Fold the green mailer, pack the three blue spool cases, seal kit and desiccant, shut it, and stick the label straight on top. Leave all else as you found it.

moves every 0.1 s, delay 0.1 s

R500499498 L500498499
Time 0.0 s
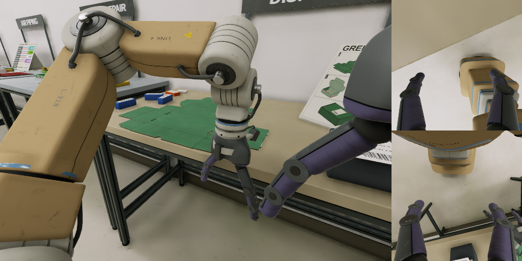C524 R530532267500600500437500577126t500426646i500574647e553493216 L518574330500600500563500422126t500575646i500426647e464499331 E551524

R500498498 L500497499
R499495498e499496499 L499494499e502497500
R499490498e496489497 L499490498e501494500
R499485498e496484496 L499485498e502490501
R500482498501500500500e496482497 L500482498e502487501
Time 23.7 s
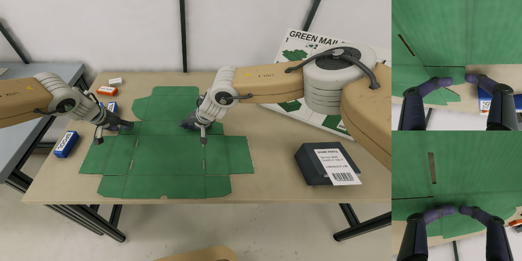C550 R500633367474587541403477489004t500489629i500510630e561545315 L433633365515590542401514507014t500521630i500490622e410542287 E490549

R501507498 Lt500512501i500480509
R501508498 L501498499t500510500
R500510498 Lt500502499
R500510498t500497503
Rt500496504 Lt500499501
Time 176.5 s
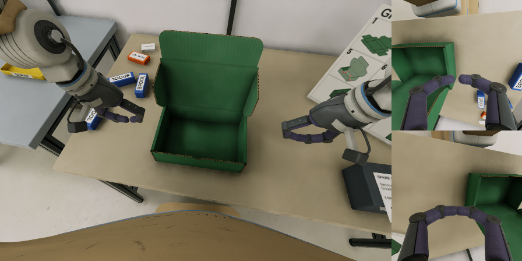C561 R557594298476596512404475513000t500493628i500505628e624515275 L457595312525596507404524517006t500511630i500489631e386517293 E504560

Ri500503501 L482497501
Rt500499500
Rt500505497i500493496 L501499499
Rt500511494i500485490
Rt500513492i500482487
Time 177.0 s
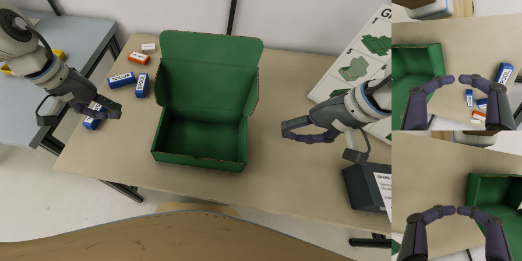C561 R557594298476596512404475513000t500492627i500505628e624515275 L449595313525597506404524517006t500511630i500489631e383517290 E504560

Rt500507496i500489493
R500498498t500502499i500495497 L499499499
Rt500498501i500501500
Rt500496502i500503502
hold
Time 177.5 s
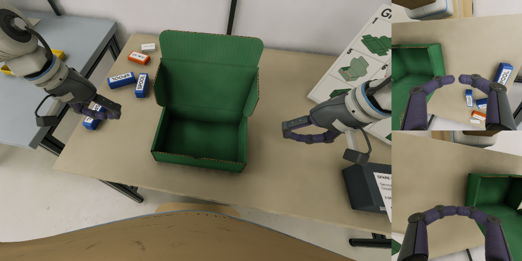C561 R557594297476596512404475513000t500491628i500506628e624515275 L449595313525597506404524517006t500511630i500489631e383517290 E504560

Rt500501499i500499499
Rt500508495i500489493
Rt500513492i500482487 Lt500507507i500493507
Lt500525515i500474516
Rt500509494i500485489 Lt500546517i500457517
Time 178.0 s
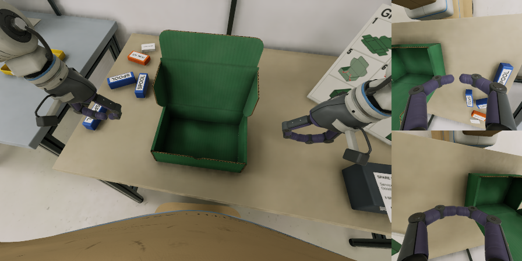C561 R557594297476596512404475513000t500494627i500505627e624515275 L449595313525597506404523517023t500521639i500480639e383517290 E504560

Rt500508494i500486489 Lt500552508i500451509
Li500465501
Rt500507494i500487489 Lt500519497i500478497
hold
Rt500506494 Lt500503499
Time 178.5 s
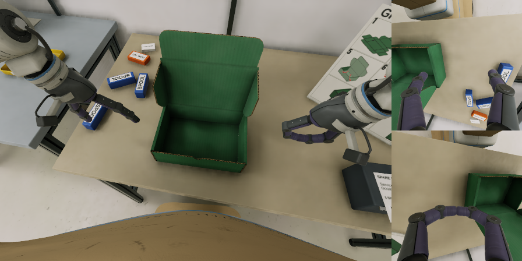C561 R557594297476596512404475513000t500493626i500504627e624515275 L449595313525597506404523517126t500574646i500428647e383517290 E504560

Ri500489491 Li500498499
Rt500499502i500497500
Rt500480518i500519518
Rt500451524i500554525 Lt500499500
Rt500439516i500567517
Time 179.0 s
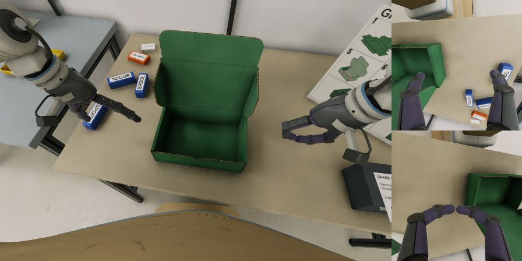C561 R557594297476596512404475513035t500471645i500523645e624515275 L449595313525597506404523517126t500575646i500426646e383517290 E504560

Rt500450501i500551503
Rt500475495i500527494
Rt500492497i500509496
Rt500499499
Rt500501500i500501499 L499499499500499500500t500496500i500505500
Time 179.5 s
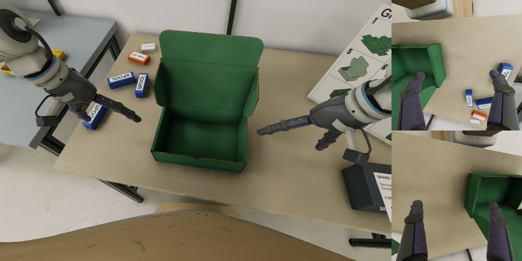C561 R557594297476596512404475513126t500422646i500576647e624515275 L449595313525597506404523517126t500574646i500426646e383517290 E504560

Ri500499500 L495500503499493501500t500494500i500506500
Rt500501500i500499500 L490502507498486502500i500505500
Rt500501500 L488504509497483502500t500496500i500504500
Rt500501500 L487504509497482502500t500500501i500503501
L487503509497482502500t500494502i500512503
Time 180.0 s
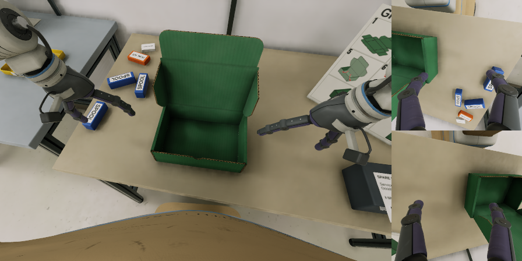C561 R557594297476596512404475513126t500424646i500575647e624515275 L444596317521598507403521493116t500567646i500434647e382518290 E504560

Rt500501500i500499500 L487503510498482502500t500499501i500504501
L488504509498482502500t500493501i500511501e502497501
L488504509497482502500t500501498i500495498e503492501
L487503510497482502500
L487503510498482502500
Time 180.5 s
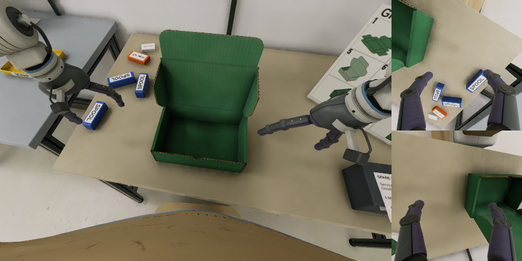C561 R557594297476596512404475513126t500425646i500574647e624515275 L437599323515599508410517460109t500564646i500439647e383517290 E504560

L487504509498482502500
L488503509497482502500
L488503510497482502500e507497505
R501499499 L488504509498483503500e508493505
L487503510498482503500e507495505
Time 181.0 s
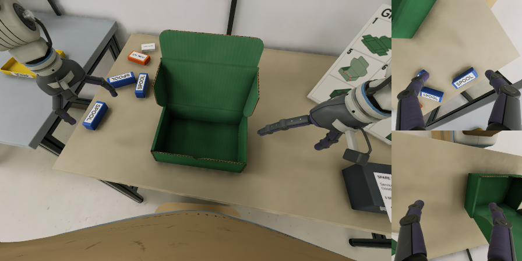C561 R558594297476596512404475513126t500425646i500574647e625515275 L430602328508599506427511432113t500565646i500436647e385516291 E504560

L487503510498482502500
L487504509497482502500
L487504509497482502500
L488503510498483502500
L488503510498482502500
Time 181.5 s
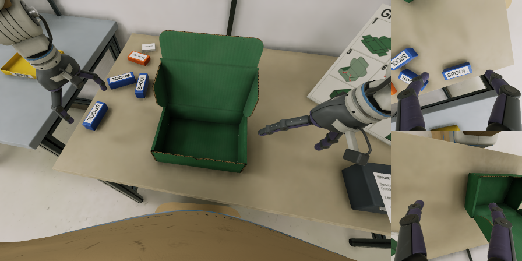C561 R558594297476596512404475513126t500425646i500574647e625515275 L423604334503600503454504412113t500565646i500436647e387518294 E504560

L488504510498482503500
L488503509498483502500
L492502505498489501500
hold
hold
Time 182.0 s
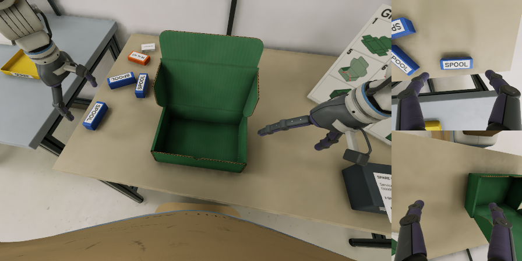C561 R558594297476596512404475513126t500425646i500574647e625515275 L418607338501600499476499403113t500565646i500436647e390519296 E504560

L500498499501500501500
L500498499
hold
L501500499
L500514499
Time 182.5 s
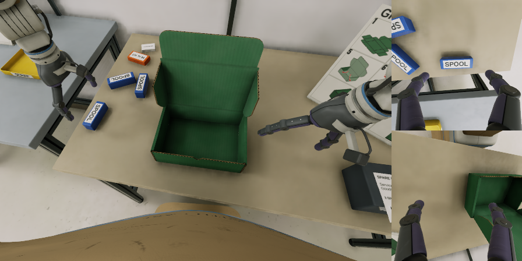C561 R558594297476596512404475513126t500425646i500574647e625515275 L418607338500600500476500403113t500565646i500436647e390519296 E504560

L500530499500498500500
L500534498e503517506
L500531498e503514505
L499526499501499500500
L500521499
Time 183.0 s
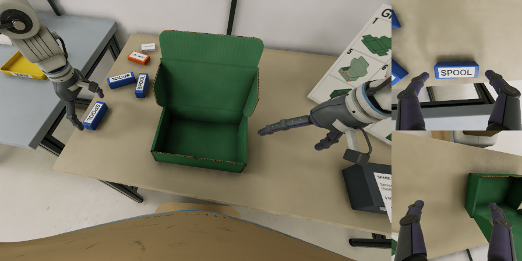C561 R558594297476596512404475513126t500425646i500574647e625515274 L418623338500600500478499402113t500565646i500436647e391527299 E504560

L500512499
hold
hold
Lt500494501i500505500
Lt500486500i500512500
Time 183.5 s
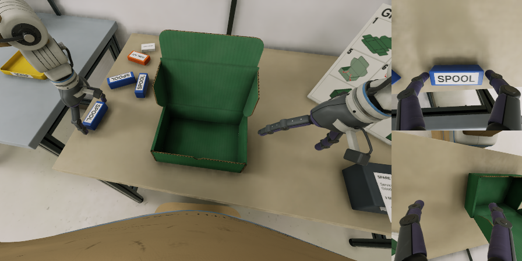C561 R558594297476596512404475513126t500425646i500574647e625515274 L418626338500600500478500402111t500564646i500437647e391529299 E504560

Lt500487500i500512500
Li500512500
Lt500504501i500504501
Lt500497502i500515501
Lt500487502i500525500
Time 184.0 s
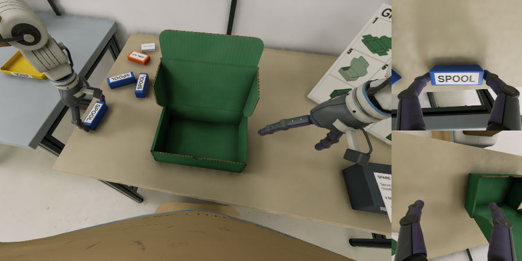C561 R558594297476596512404475513126t500425646i500574647e625515274 L418626338500600500478500402095t500558647i500446647e391529299 E504560

Lt500482501i500526499
Lt500480500i500529497
Lt500479499
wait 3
L500476499
L501455499
L503447497500502500500
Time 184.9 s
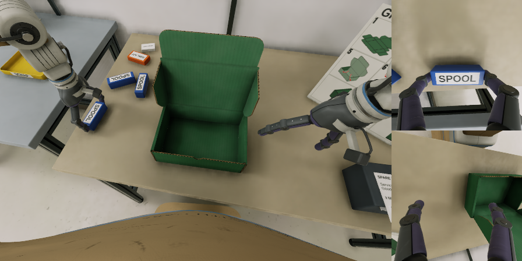C561 R558594297476596512404475513126t500425646i500574647e625515274 L418620338500600500478500402092t500556646i500447647e390525297 E504560

L507453493499504500500e501474495
L514464488499507500500e505475497
L520477483500511500500e508479499
L526487477500515500500e507486500
L530494473499517500500e509493504
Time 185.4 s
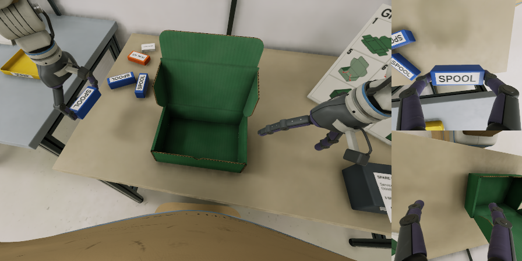C561 R558594297476596512404475513126t500425646i500574647e625515275 L425602332500600501465501406092t500556646i500447647e391514295 E504560

L531497472499518500500e511496506
L532497472500519500500e513496507
L532497473500518500500e515496508
L532497472499518500500e517494509
L532498472499518499500e520494509
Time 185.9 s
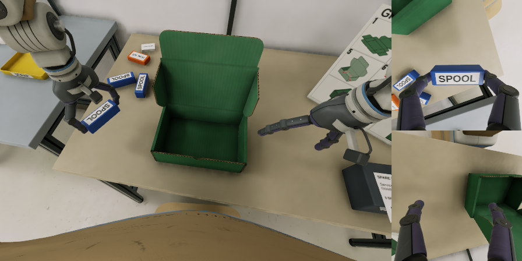C561 R558594297476596512404475513126t500425646i500574647e625515275 L441602318499600501437500423092t500556646i500447647e397511298 E504560

L532497472499518499500
L531497473499518500500
L532497473500518500500
L533498474500519500500
L532498479499518499500
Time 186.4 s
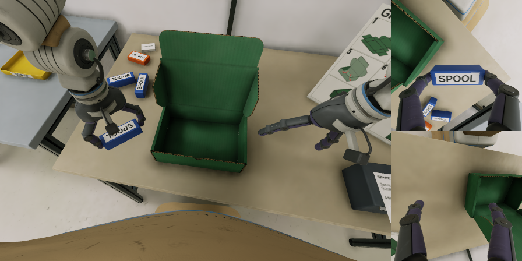C561 R558594297476596512404475513126t500425646i500574647e624515275 L458601304499600501414500448092t500556646i500447647e413508304 E504560

L534498486499518499500
L537499494500518500500
L539499501500518500500
L540499506500518499500e536500502
L539499508500518499500e536500499
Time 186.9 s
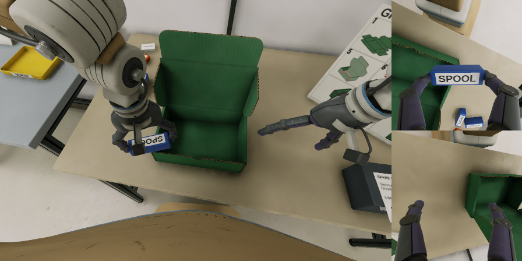C561 R558594297476596512404475513126t500425646i500574647e624515275 L478602300499600500402499480092t500556646i500447647e433508307 E504560

L538500508500518499500e535501498
L536504507500517499500e535504497
L531509506501514499500e530509498
L523519505501511499500e524520501
L514528503501507499500
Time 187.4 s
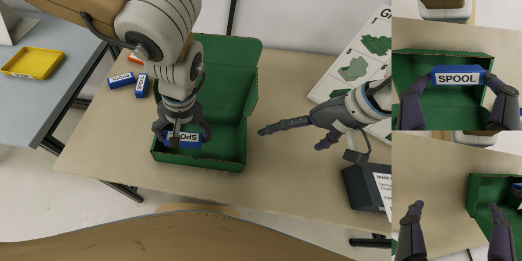C561 R557594297476596512404475513126t500425646i500574647e624515275 L497605304500600499401500510092t500556646i500447647e450513306 E504560

L505533501
L500533499
L499530498500500500500
L498524499t500485500i500523499
L498514499t500495500i500508500
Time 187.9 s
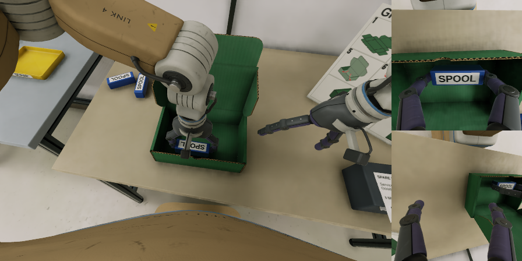C561 R557594297476596512404475513126t500425646i500574647e624515275 L500623305499600499401499514092t500556646i500447647e455525307 E504560

Lt500501500i500499500
Lt500503500i500497500
L499498499t500505500i500495500
Li500494500
Lt500502500i500496500
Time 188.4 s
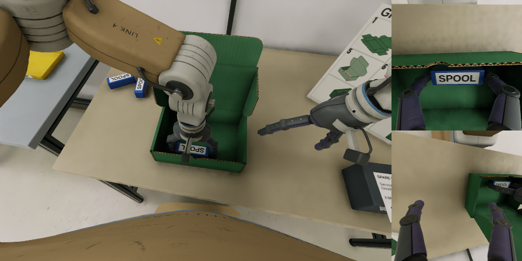C561 R557594297476596512404475513126t500425646i500574647e624515275 L500625305500600500401500514101t500561646i500443647e454526307 E504560

Lt500499500
Lt500499500
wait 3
L499495499
L499476499
L498456499e493468496
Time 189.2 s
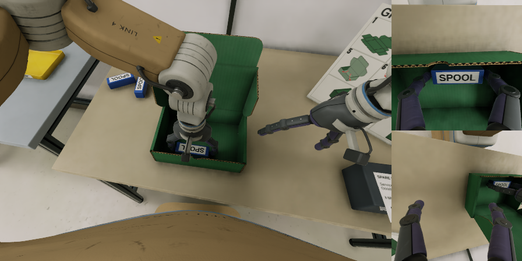C561 R557594297476596512404475513126t500425646i500574647e624515275 L500621305500600500401500514104t500561646i500440647e454523307 E504560

L492451497
L483459495500500500500
L470471492
L458482491
L451490489
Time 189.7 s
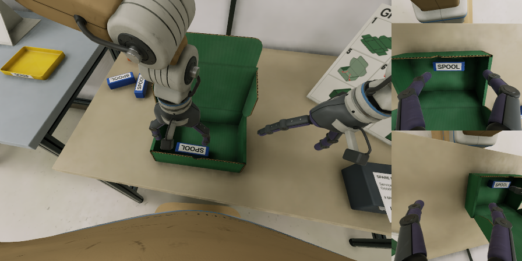C561 R557594297476596512404474513126t500425646i500574647e624515275 L488603303500600500401500514104t500561646i500440647e440510307 E504560

L447494488e453491498
L446495491
L445495496
L446495503
L446494510
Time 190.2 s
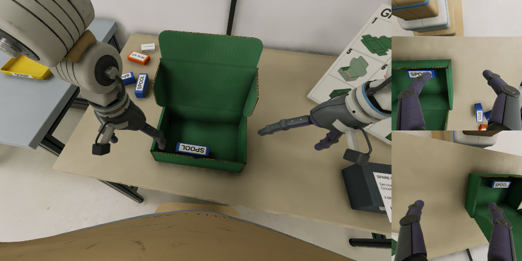C561 R558594297476596512404474513126t500425646i500574647e624515275 L460600300501600500401501514104t500561646i500440647e412507303 E504560

L447493515
L452493515
L469495509
L488498503
hold
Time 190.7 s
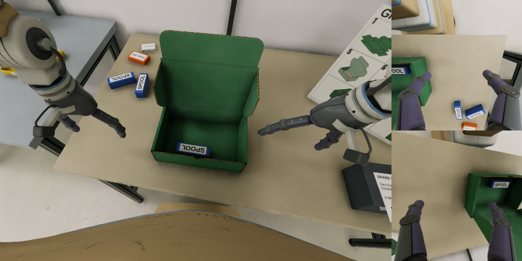C561 R558594297476596512404475513126t500425646i500574647e625515275 L442598306501600500401501514104t500561646i500440647e393509295 E504560

hold
hold
hold
L493498510500507500500t500505500i500495500
L486498521500514500500e495500496
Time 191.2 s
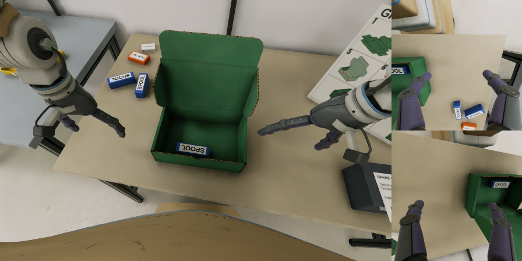C561 R558594297476596512404475513126t500425646i500574647e624515275 L441598308500600500402500518106t500562646i500439647e393509295 E504560

L482498525500518500500
L482498525501518500500
L482498525501517500500
L483498524501517501500
L483498525501518501500
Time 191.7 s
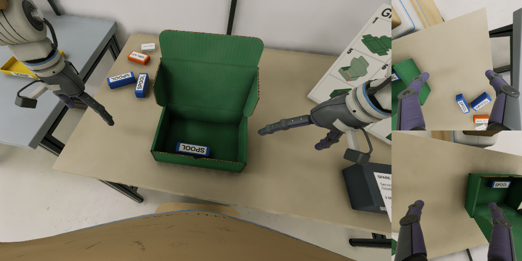C561 R558594297476596512404475513126t500425646i500574647e625515275 L431598322500600499413500548114t500566646i500436647e390510293 E504560

L484498525501517500500
L483498525501517500500
L483498524501517500500
L483498525501518501500
L484498523501517501500e512496507
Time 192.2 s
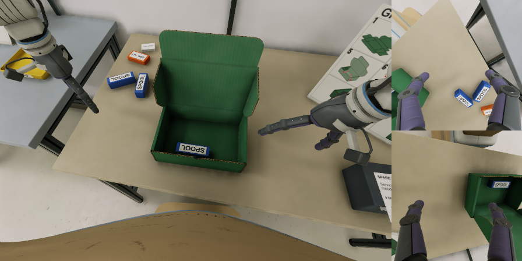C561 R558594297476596512404475513126t500425646i500574647e625515275 L422597336500600500432501574114t500566646i500436647e392510295 E504560

L491499513501510501500
L497498505501504500500
hold
hold
B500500499
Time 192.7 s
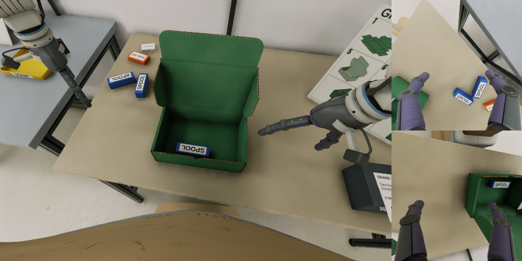C561 R558594297476596512404475513126t500425646i500574647e625515275 L420597340500600500440500580114t500566646i500436647e394509296 E504560

B499504494
B497510483
B495517470
B493524459
B492531448
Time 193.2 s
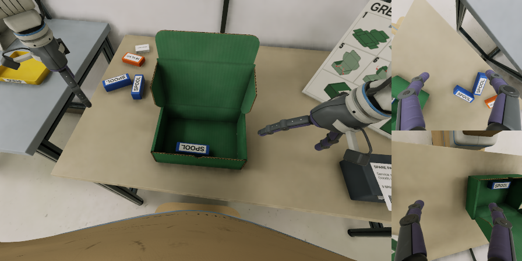C561 R557594297476596512404474513126t500425646i500574647e624515274 L420597340500600500439500580114t500566646i500436647e393509295 E504560

B491536438
L498500499 B490539432
B489543426
B488546422
B488546421
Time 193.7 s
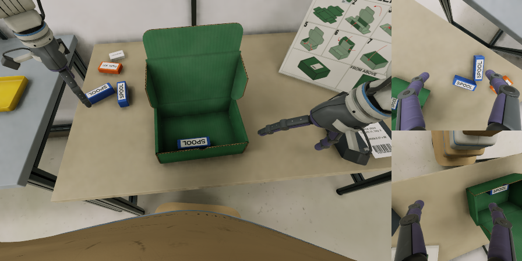C561 R558594297476596512404474513126t500425646i500574647e624515275 L420597340500600500440500580114t500566646i500436647e394509296 E504560

B489545423
B489543427
B490540432
B491534441
B492529450
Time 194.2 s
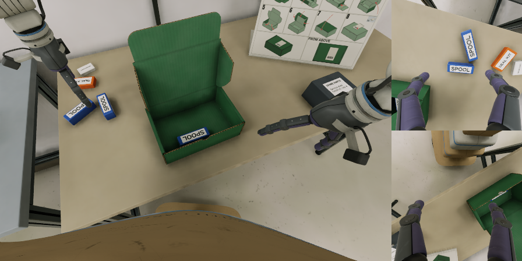C561 R558594298476596512404475513126t500425646i500574647e625515275 L420598340500600500439500580114t500566646i500436647e395509296 E504560

B493524459
B495516472
B498509485
hold
hold
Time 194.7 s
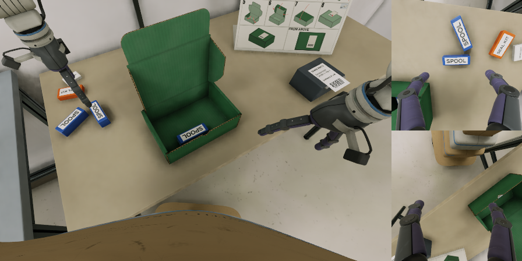C561 R558594298476596512404475513126t500425646i500574647e625515275 L420598340500600500439500580114t500566646i500436647e395509296 E504560

hold
hold
hold
hold
hold
E503499
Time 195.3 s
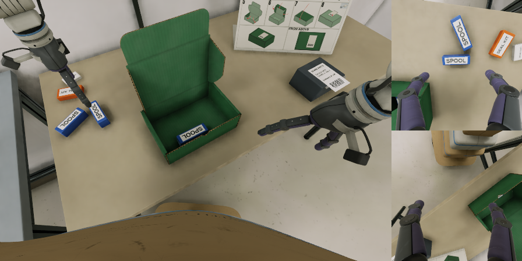C561 R558594297476596512404475513126t500425646i500574647e625515275 L420597340500600500439500580114t500566646i500436647e394509295 E504560

E519493
E548483
E578473
E595467
E592468
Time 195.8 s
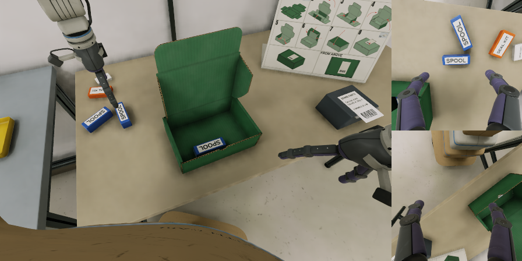C555 R573596279480596518411475537126t500425646i500574647e631517240 L450599356500600500462500593114t500566646i500436647e414511320 E519555

E567477
hold
hold
hold
hold
